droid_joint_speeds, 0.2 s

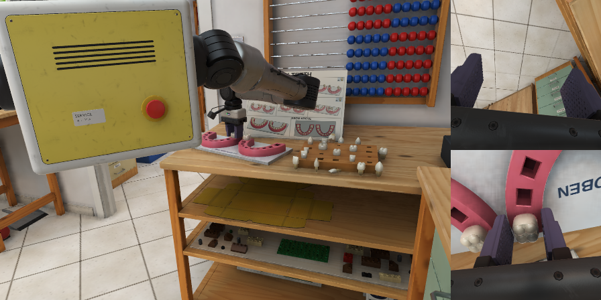R joints 42 63 -48 95 70 -89 92, 492 -449 835, -1 0 -100, 93 38 -1, 36. L joints 108 20 -86 102 109 -96 84, 449 15 1140, 0 0 -100, 0 -100 0, 94. Torso joints 295. Base. Camera -673 17 1196, 89 -32 -32, -36 -93 -6

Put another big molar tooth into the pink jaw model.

[0.10, 0.05, 0.06, 0.08, 0.08, -0.15, 0.03, 0.56, 0.00, 0.00, 0.00, 0.00, 0.00, 0.00, 0.00, 0.00, 0.000, 0.000, 0.000, 0.00]
